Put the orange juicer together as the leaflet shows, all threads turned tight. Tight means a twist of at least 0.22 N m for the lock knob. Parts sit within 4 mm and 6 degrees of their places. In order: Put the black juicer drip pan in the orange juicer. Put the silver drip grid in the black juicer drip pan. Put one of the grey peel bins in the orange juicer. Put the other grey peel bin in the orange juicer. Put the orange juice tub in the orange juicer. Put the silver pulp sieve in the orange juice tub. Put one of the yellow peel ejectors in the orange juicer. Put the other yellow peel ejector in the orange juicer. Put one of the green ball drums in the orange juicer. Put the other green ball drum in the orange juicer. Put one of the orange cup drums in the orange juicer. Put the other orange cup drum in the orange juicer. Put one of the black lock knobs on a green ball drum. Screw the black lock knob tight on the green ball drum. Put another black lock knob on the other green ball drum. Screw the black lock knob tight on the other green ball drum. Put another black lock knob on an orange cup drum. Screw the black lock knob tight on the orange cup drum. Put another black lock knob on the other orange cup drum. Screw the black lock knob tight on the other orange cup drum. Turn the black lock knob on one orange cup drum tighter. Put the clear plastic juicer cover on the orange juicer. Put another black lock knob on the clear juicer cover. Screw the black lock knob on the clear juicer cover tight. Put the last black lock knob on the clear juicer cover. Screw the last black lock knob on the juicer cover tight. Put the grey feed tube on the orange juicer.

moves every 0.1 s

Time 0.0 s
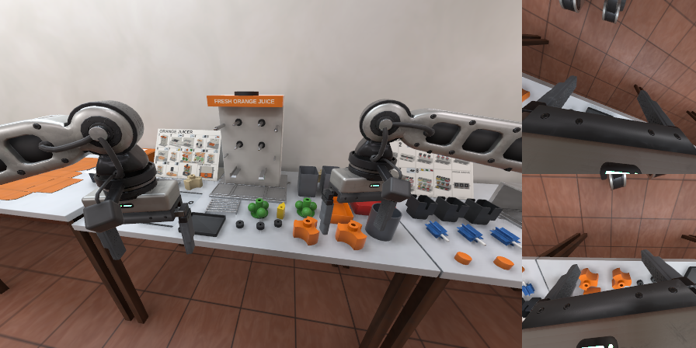C524 R548562320499600500400499491110e609519284 L454563305500600500400500490110e391523273

hold
R500497500 L500497500
R500491500e500491500 L500491500e500491500
R500483500e500482500 L500482500e500482500
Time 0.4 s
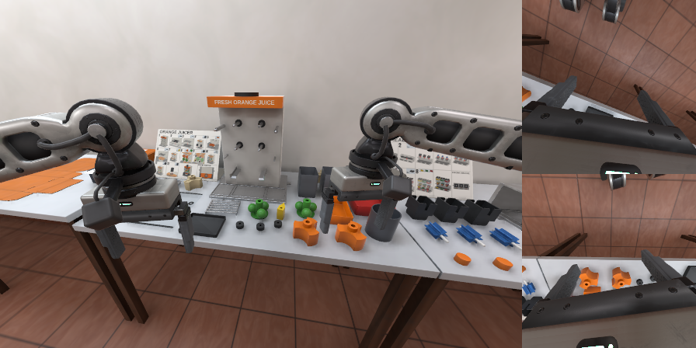C524 R548562320499600500400499491110e609520283 L454562305500600500400500490110e391524272

R500476500e500477500 L500476500e500477500
R500474500e500477500 L500475500e501477500
R500476500e499478500 L500476500e501478500
R500481500e500481500 L500481500e500481500
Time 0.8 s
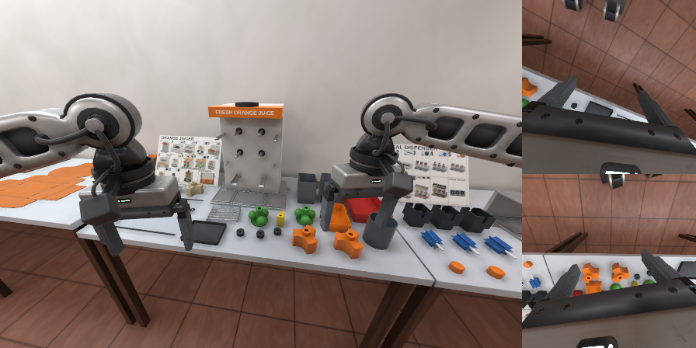C524 R548560320499600500400499491110e609519284 L454560305500600500400500490110e391523273

R500482500e500482500 L500483500e500482500
R500485500e501483500 L500485500e500483500
R500492500e501487500 L500491500e499488500
hold
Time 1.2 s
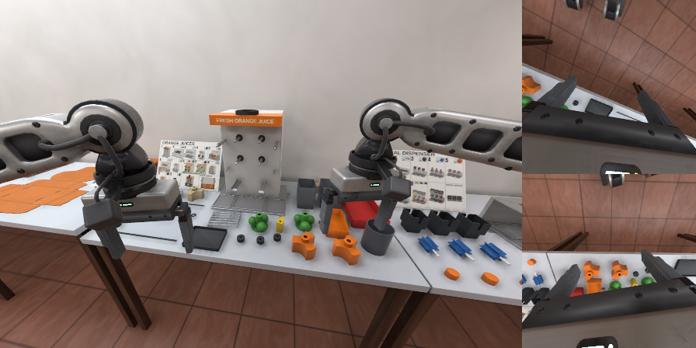C524 R548562320499600500400499491110e609519284 L454563305500600500400500490110e391524273

L500501500
hold
hold
hold
R499500500
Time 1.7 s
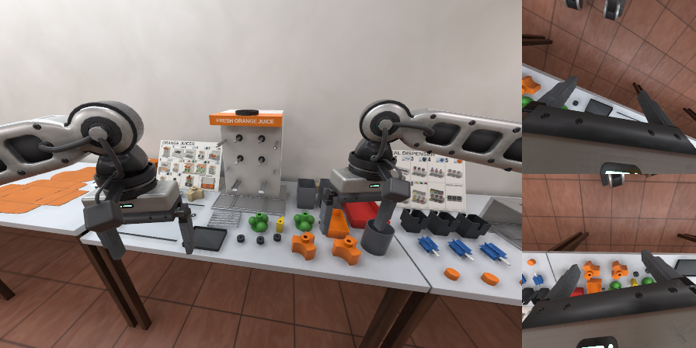C524 R548562320499600500400499491110e609519284 L454563305500600500400500490110e391523273

R496500498499500502500
R492500496498500505500
R488500495498499508500
R483500493497499511500e504500496
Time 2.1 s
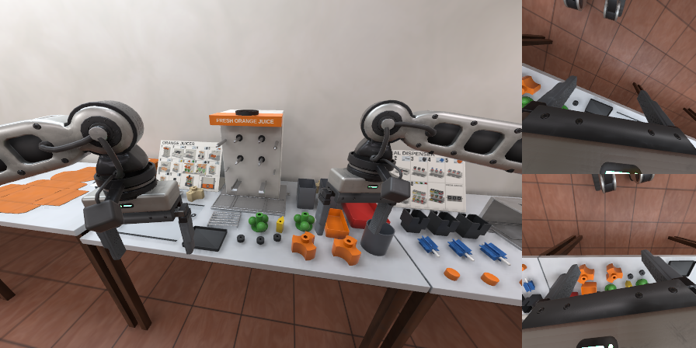C524 R544563318493600498401493491110e610520283 L454563305500600500400500490110e391523273

R478499491495500515500e505501495
R474496489494501517500e505501495
R471493488494502520500e504501495
R467488487493503523500e506503494
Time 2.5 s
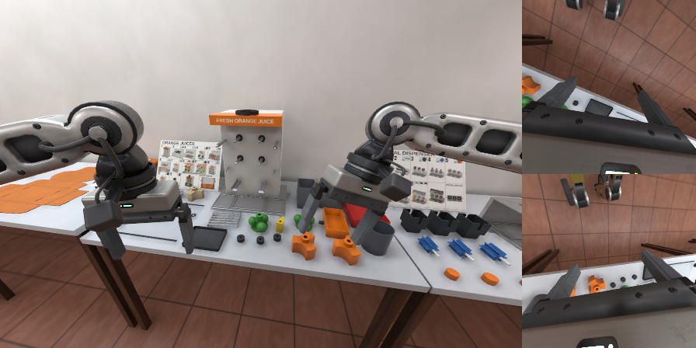C524 R534561314468594490406468493110e612520281 L454562305500600500400500490110e391523273

R465483487492504525500e507504493
R464477489492506527500e507503492
R464470492491508529500e507504492
R466463497489511531500e507505492
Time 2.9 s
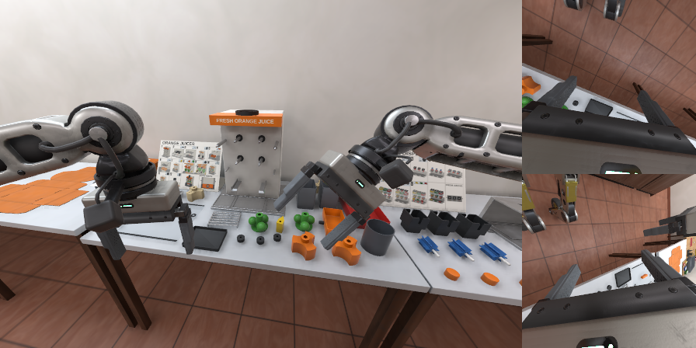C524 R516549309429569484430430510110e614521278 L454563305500600500400500490110e391523273

R471458503488514532500e508505490
R477453510487517532500e508506490
R484450519486520532500e508507490
R493451528485523531500e508506489
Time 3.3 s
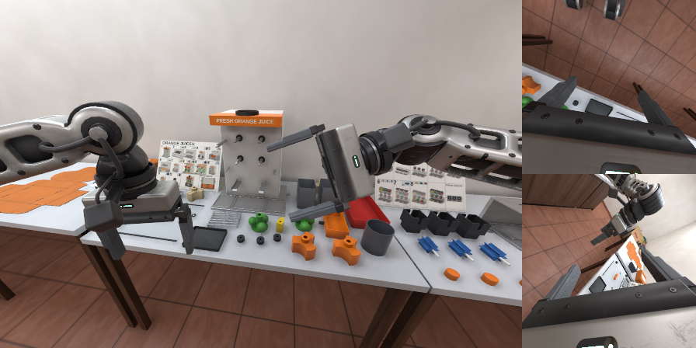C524 R508531313405532494469412536110e618524274 L454563305500600500400500490110e391523273

R503455536483526529500e508505488
R514461543481528528500e508507488
R524470549479530526500e508507488
R534483551477531523500e508507487
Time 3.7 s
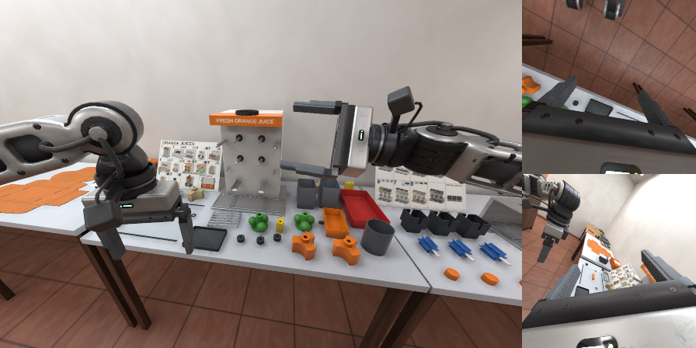C524 R515514334407492537531428563110e621526269 L454563305500600500400500490110e391523273

R542497551474532520500
R549512548472532516500
R552526541471531513500e506504487
R554538531469530511500e506507487
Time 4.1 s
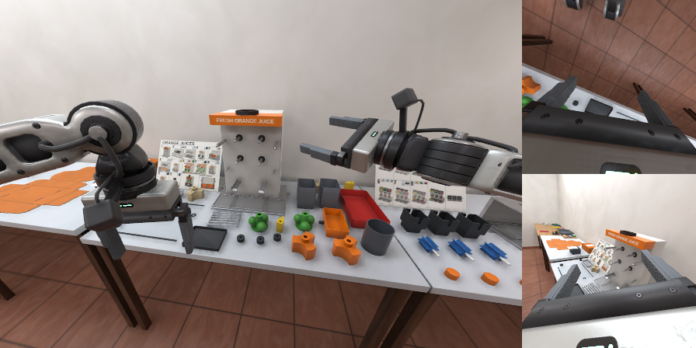C524 R536521353436499577573467560110e624528263 L454562305500600500400500490110e391523273

R553550520467529508500e506507487
R549557508467526504500e505507489
R544562497466523502500
R540564487466520499500
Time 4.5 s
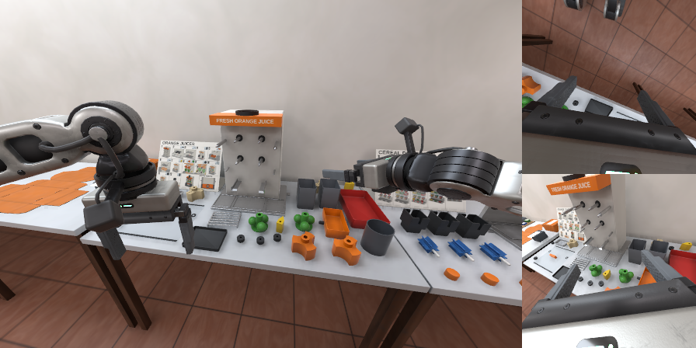C524 R556546355466538586593498538110e627531258 L454563305500600500400500490110e391523273

R535562477467517497500
R530558470469514496500
R526553465470511495500
R522546461471508494500
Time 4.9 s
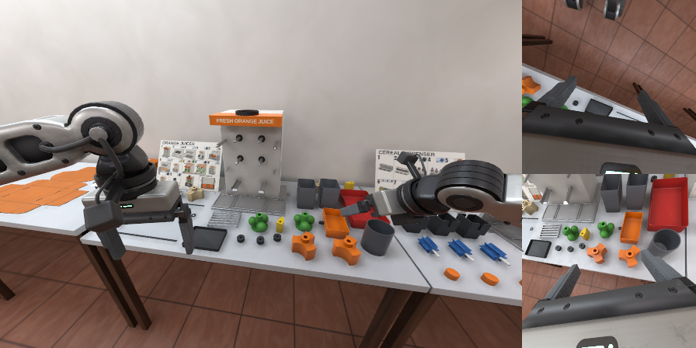C524 R569570341485575564598504518110e628533255 L454563305500600500400500490110e391523273

R518539459473506494500
R515532460476505495500
R513525462478504496500
R511519466481502496500
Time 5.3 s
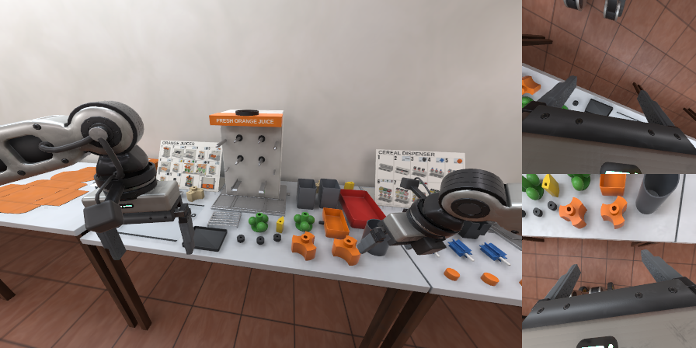C524 R575583324494593536599502511110e628534253 L454563305500600500400500490110e391523273

R509514470484501497500
R507510475486501497500
R505507481489501498500
R503505487493500499500
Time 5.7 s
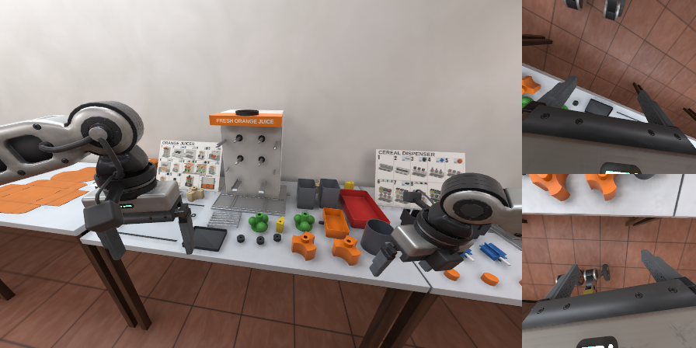C524 R578587315497598519600501510110e628534252 L454563305500600500400500490110e391523273

R502503492496500499500
hold
hold
hold
hold
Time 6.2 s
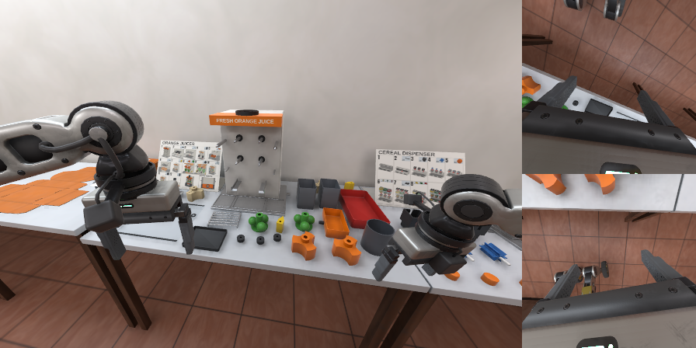C524 R578588313498599516600500510110e628534252 L454563305500600500400500490110e391523273

L503500499499500498500
L506501497498501496500
L510501495498501493500e497501497
L514501493497501490500e497499496
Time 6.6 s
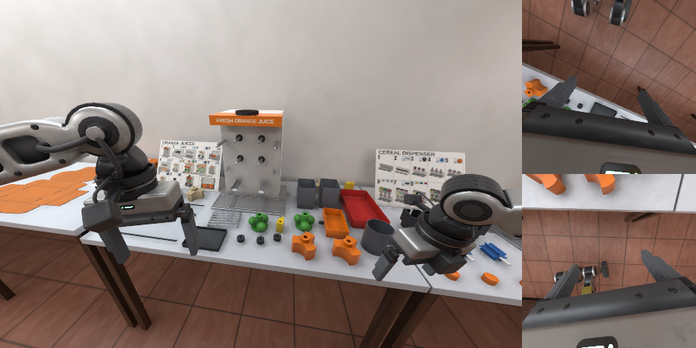C524 R578588313498599516600500510110e628534252 L457563303508600497401508491110e391524272

L518499491496501488500e495500495
L522498490494500485500e495501495
L525495489493500482500e494503494
L528491488493499479500e494502493
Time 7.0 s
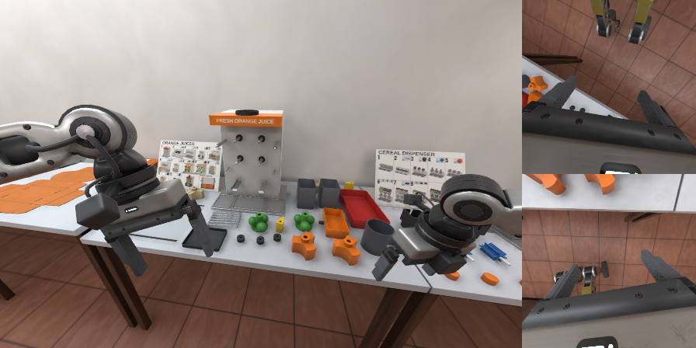C524 R578588313498599516600500510110e628534252 L467561299531594489405530490110e389524270

L531486488493497477500e492502491
L533481490492496474500e493501491
R500500500 L533475493492494472500e492503490
L531468497491491471500e492505490
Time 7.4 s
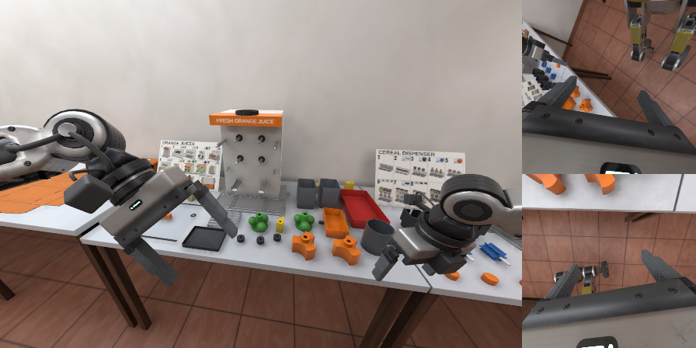C524 R578588313498599516600500510110e628534252 L481552295566573483425562478110e386525266

L528463501490489470500e491503488
L524458508490486469500e491502487
L518454517490482468500e492503487
L510452526489479469500e491507487
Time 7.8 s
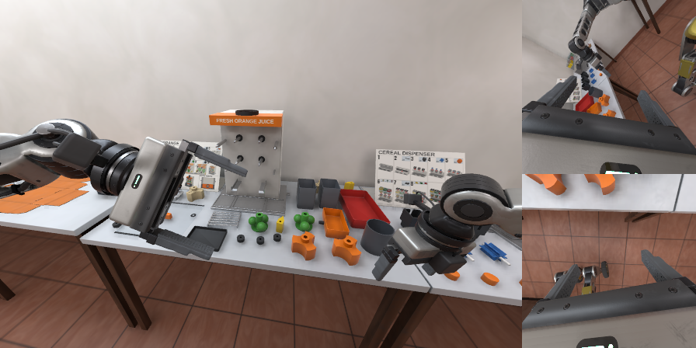C524 R578588313498599516600500510110e628534252 L490534300594534494467583454110e382526261

L500453535487476470500e491505486
L489457543486473471500e491505485
L478465549485469473500e492504484
L467476553483467476500e492505484
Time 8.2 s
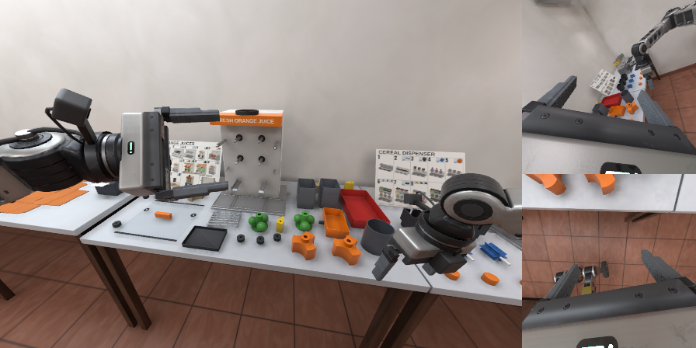C524 R578587313498599516600500510110e629534252 L484516319595496532525572436110e379527255

L456487555481466479500e492506484
L447500553479466482500
L441515548476466484500e494503484
L437528541474466487500e494504484
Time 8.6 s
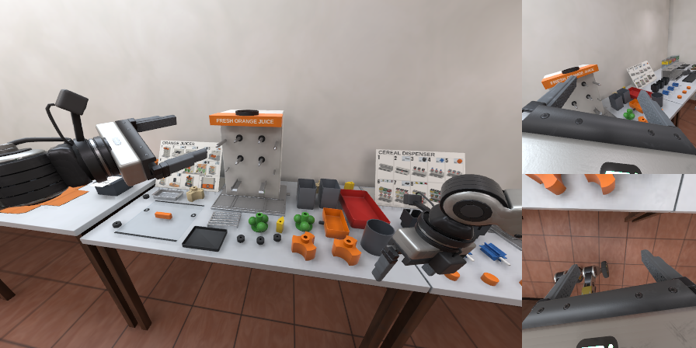C524 R578588313498599516600500510110e628534252 L461519341565493576572539442110e376529248

L435541531473467491500e494506484
L436551518471469494500e495504484
L440557505469472495500e496503485
L446560493468474496500
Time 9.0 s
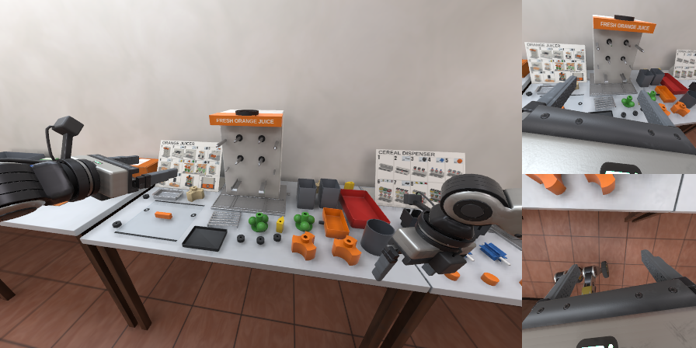C524 R578588313498599516600500510110e628534252 L434541346527527592594511469110e373531241

L451563481468477498500
L458560471468481499500
L465556464468484500500
L472551458469486500500
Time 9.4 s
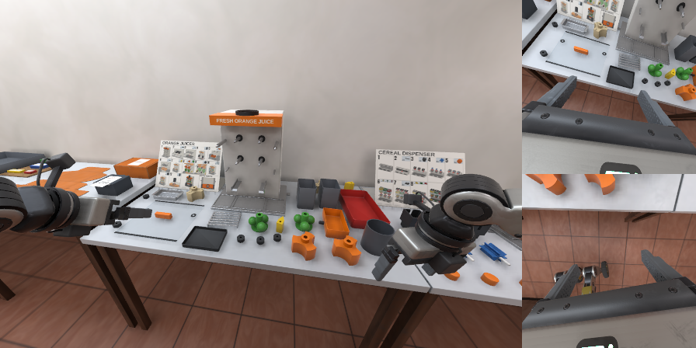C524 R578588313498599516600500510110e629534252 L419564336507563578600501491110e372533235

L478544455471489500500
L484536454473492500500
L488530455475494499500
L491524457477495499500
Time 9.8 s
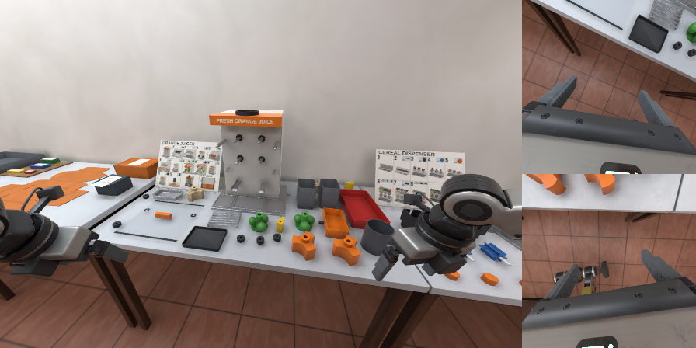C524 R578588313498599516600500510110e628534252 L410581313499590543600499506110e371534230

L494518461480496500500
L496513467483497500500
L498509473486498499500
L499506479490499499500
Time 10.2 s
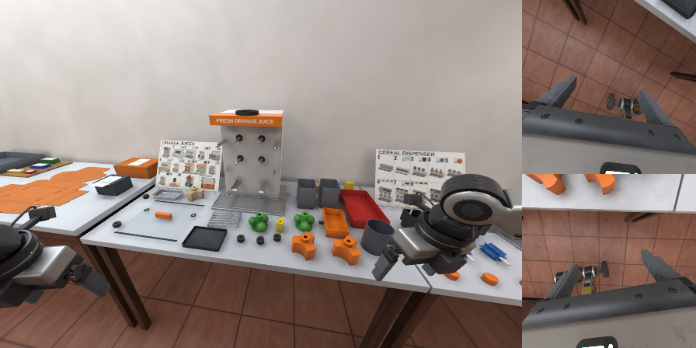C524 R578588313498599516600500510110e629534252 L409587300498598521600500510110e371535228

L499504486493500499500
L499502492496500500500
hold
hold
hold
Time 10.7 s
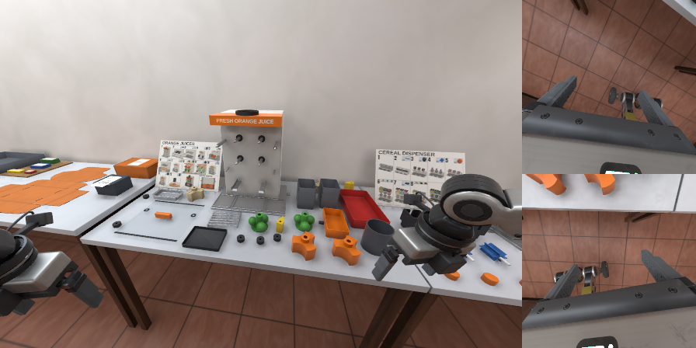C524 R578588313498599516600500510110e628534252 L409587297498599516600500510110e371535227

B505500499
B517500497
B532500495
B546500492
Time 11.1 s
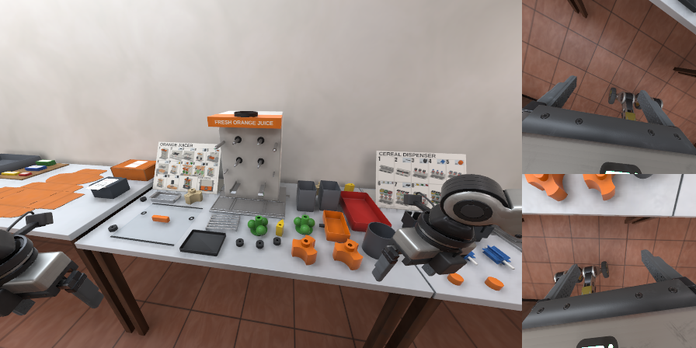C524 R578588313498599516600500510110e628534253 L409587297498599516600500510110e371535227

B554499490
L500501501 B557499490
B553500491
B544500492
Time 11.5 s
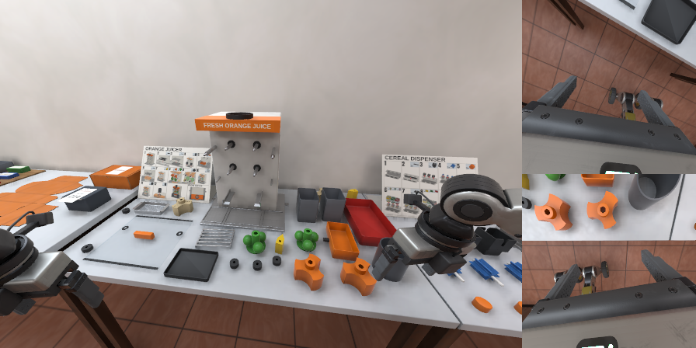C524 R578588313498599516600500510110e628534252 L409588297498599516600500510110e371535226

B531500495
B516500497
B507500493
B510500480
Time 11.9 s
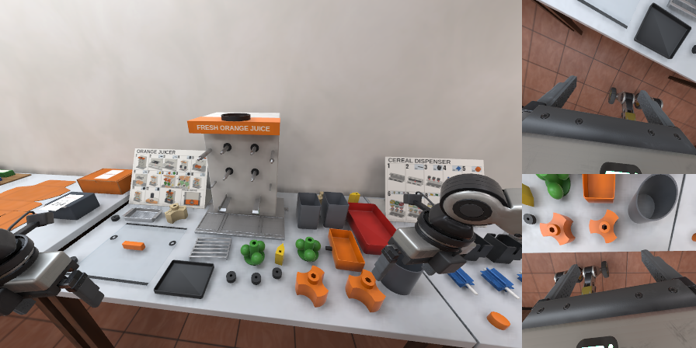C524 R578588313498599516600500510110e629534252 L409588297498599516600500510110e371535227

B521499463
R501501502 L501501503 B531498448
R501501501 B538498438
L501500501 B540498434
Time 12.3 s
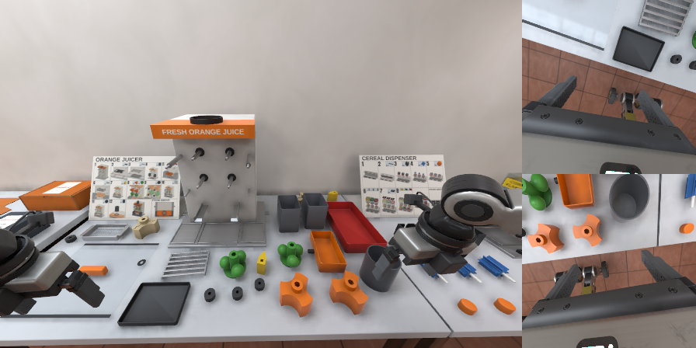C524 R578588313498599516600500510110e629534252 L409588297498599516600500510110e371535227

B539498436
B535498443
B527499456
B517499472
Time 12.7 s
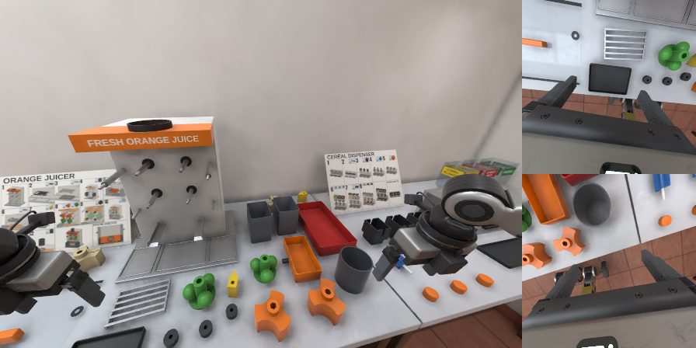C524 R578588313498599516600500510110e628534251 L409588297498599516600500510110e371535227

L499499498 B506500489
R499499500 L499499498
hold
hold
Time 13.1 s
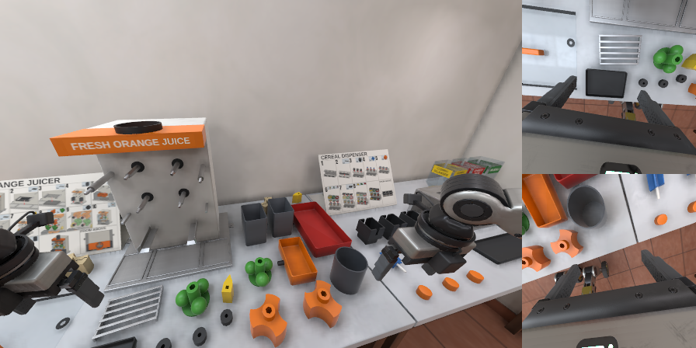C524 R578587313498599516600500510110e629534253 L409588297498599516600500510110e371535227

hold
hold
L498503500502500500460
L492519500511497503460
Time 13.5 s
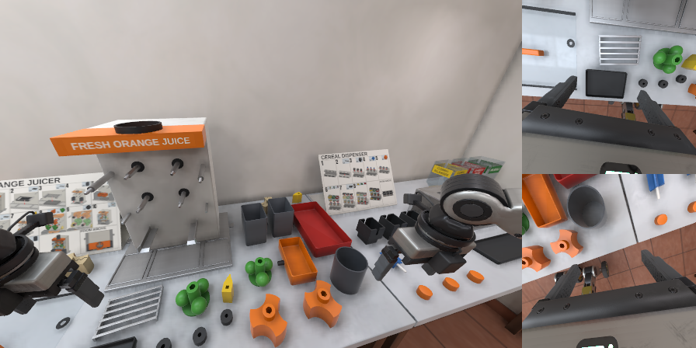C524 R578588313498599516600500510110e628534252 L409588297498598517600500510095e371535226

L485536499521495505460
L480541492523495504460
L477538485520497503460
L475534479518497503500
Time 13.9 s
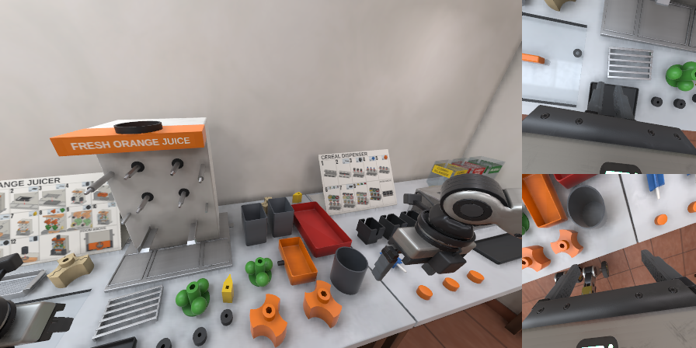C524 R578587313498599516600500510110e629534252 L402602295491590542599502516019e373537208

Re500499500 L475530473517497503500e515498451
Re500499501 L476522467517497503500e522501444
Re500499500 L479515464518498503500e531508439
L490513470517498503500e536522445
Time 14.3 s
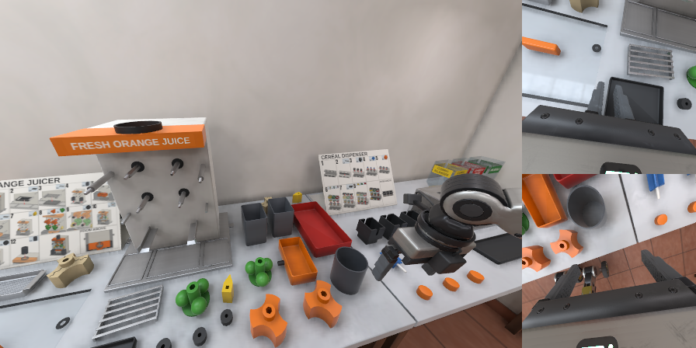C524 R578588313498599516600500510110e628534252 L390614280484574565598501522018e382537184

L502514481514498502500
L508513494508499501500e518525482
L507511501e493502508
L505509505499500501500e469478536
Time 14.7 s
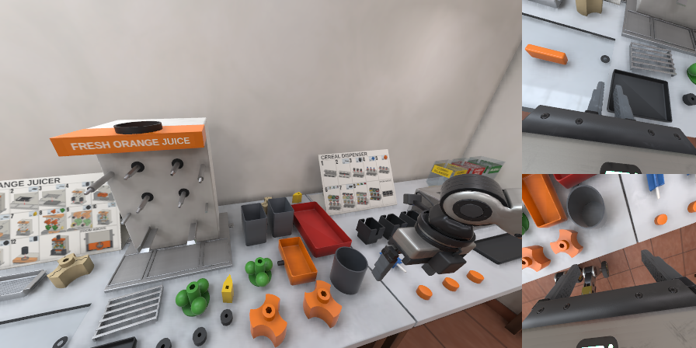C524 R578588313498599516600500510110e628534252 L392619276482564574597500524018e389546175

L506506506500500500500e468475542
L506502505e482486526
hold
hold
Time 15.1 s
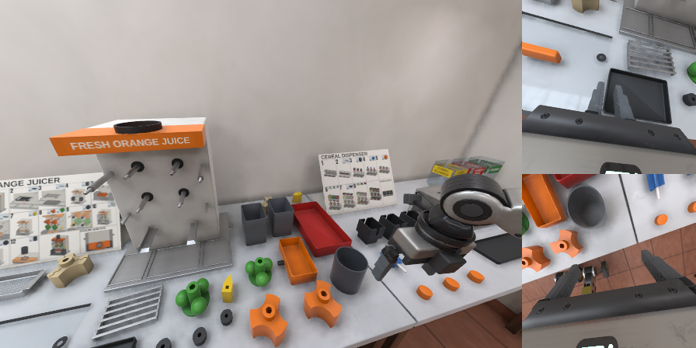C524 R578587313498599516600500510110e628534252 L394621278482564574597500524018e381539187

hold
L500502501
L499510503e490498518
L499519505e481496542
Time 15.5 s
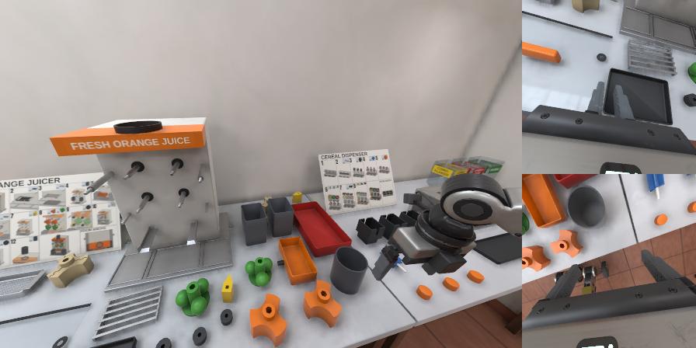C524 R578587313498599516600500510110e628534252 L394622278482564574597500524018e379539190

L500522506e481497548
L500519505e487501541
L500511503e494501524
Le498500508
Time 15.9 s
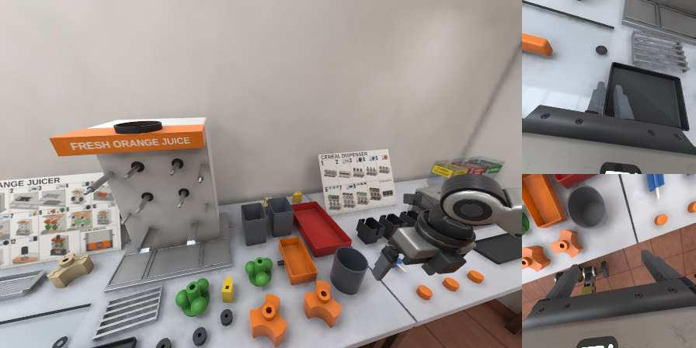C524 R578588313498599516600500510110e628534252 L394630280482564574597500523018e373538206

hold
hold
L500500500500500500482
hold
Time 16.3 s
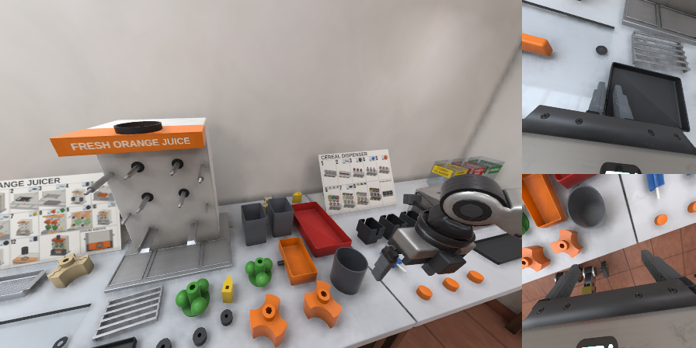C524 R578588313498599516600500510110e628534252 L394630280482564574597500524003e373539207

hold
hold
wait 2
Re500501500 L500484500e504492483
Re500502500 L500469504e507484474
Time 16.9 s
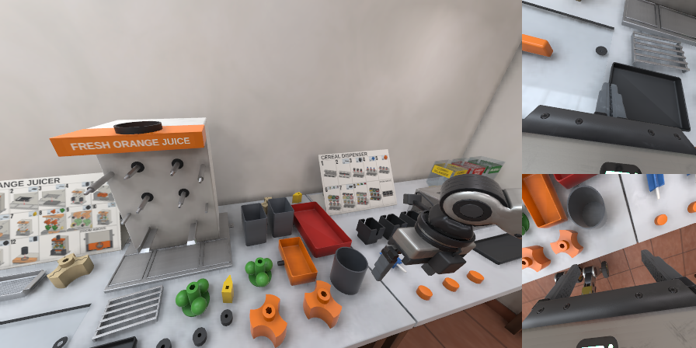C524 R578588313498599516600500510110e629534252 L394628280482564574597500524002e374538204

Re500502500 L501468517e502486492
Re500502500 L503477532e496495516
L505488544
L507493550
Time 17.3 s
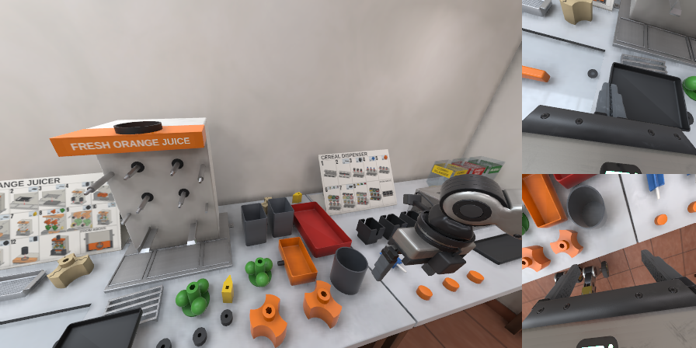C524 R578588313498599516600500510110e628535252 L395618292482565574597500524002e373535208

L508495552
L509496552
L510497551
L511498550
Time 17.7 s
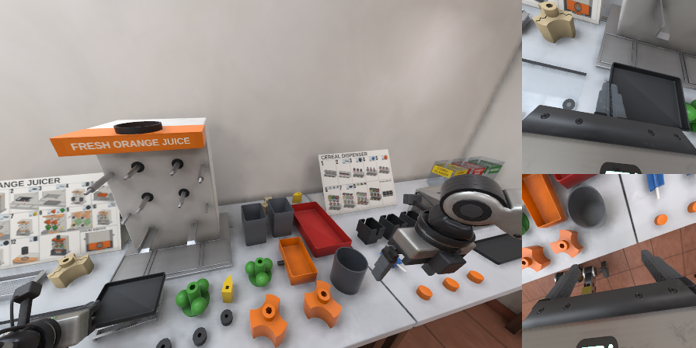C524 R578588313498599516600500510110e628535252 L398617312482564574597500524002e371541226

L513501548
L515502547
L516504543
L514505539e513506538
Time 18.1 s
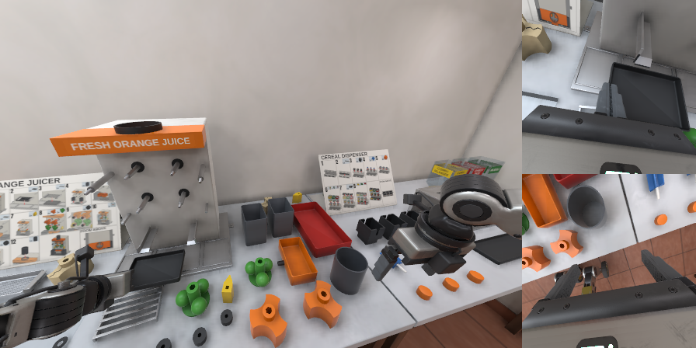C524 R578588313498599516600500510110e628535252 L405618335482564574597500524002e375546245

L511508534
L508510531
L505512525
L503510520
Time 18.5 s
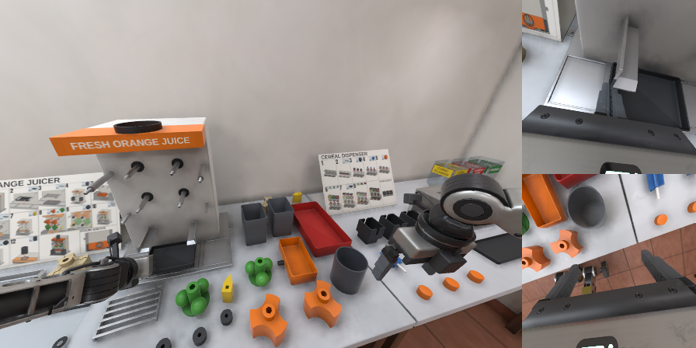C524 R578587313498599516600500510110e628535252 L408622349482564574597500524002e381549258

L501506512
hold
L500500500
hold
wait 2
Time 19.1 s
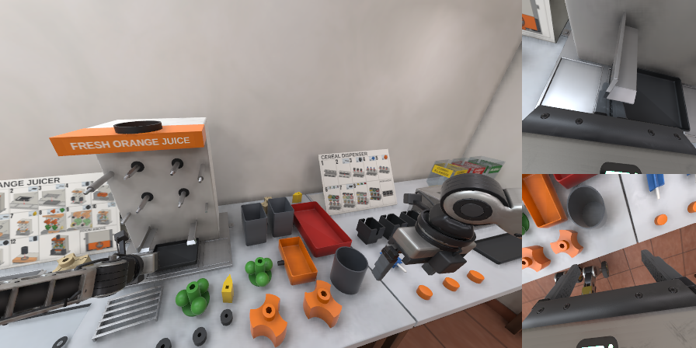C524 R578587313498599516600500510110e628535252 L409623352482564574597500524002e383550261

hold
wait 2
L499504499501501499500
L499509499501501498500
L499509499
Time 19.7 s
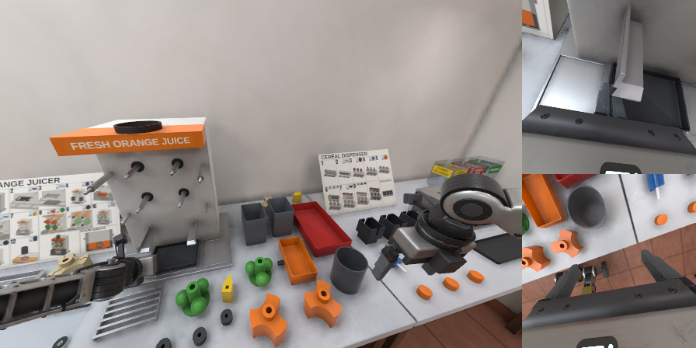C524 R578587313498599516600500510110e629535252 L408626351483564575597499523002e383551260

L501507500
hold
L500501500
hold
hold
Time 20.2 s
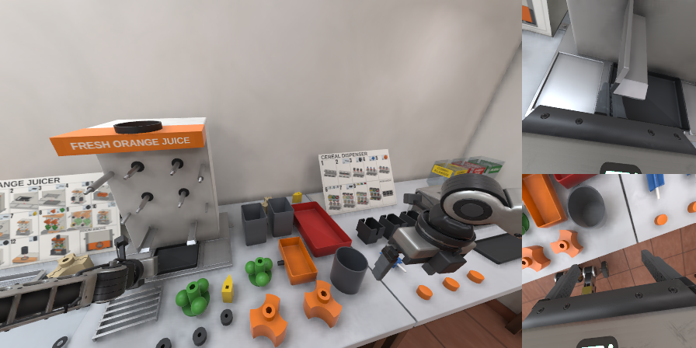C524 R578587313498599516600500510110e628535252 L408627351483564575597498523002e383552261

L500500500500500500511
hold
hold
hold
L501495495
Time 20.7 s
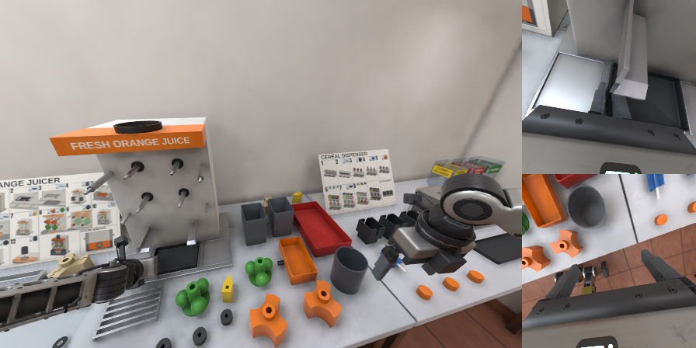C524 R578587313498599516600500510110e628535252 L408627351483564575597499523013e383552261

L503485486
L505477476499499499500
L507474467499498497500
L508479464497493491500
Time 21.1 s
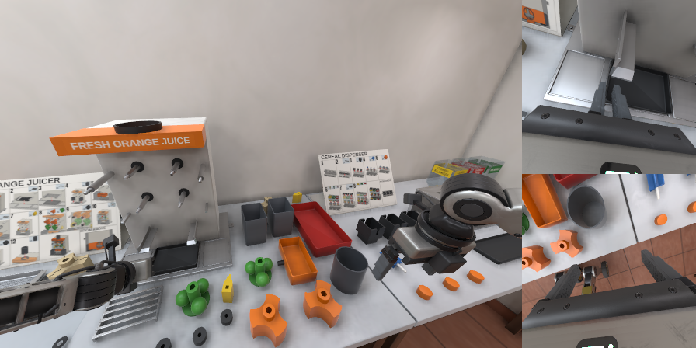C524 R578587313498599516600500510110e628535252 L410620344483565574597498524013e378548253

L506488468493485483500
L505495474490480478500
L504499478489478477500
L503501480489476479500
